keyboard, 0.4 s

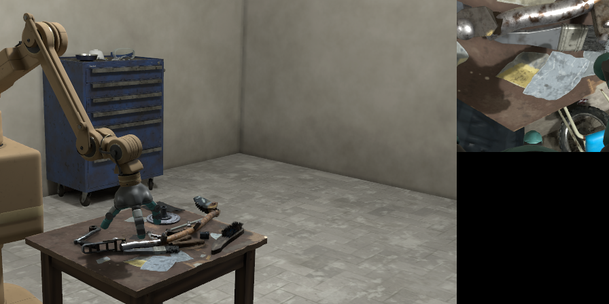R -235 568 1576, 16 99 -4, 96 -16 -23, 133, tips 0 -98 107, 59 34 119, -59 34 120. Camera 1262, 1 22 98, 100 -3 0

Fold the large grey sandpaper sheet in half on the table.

> d32 f40 s30 i1 j5
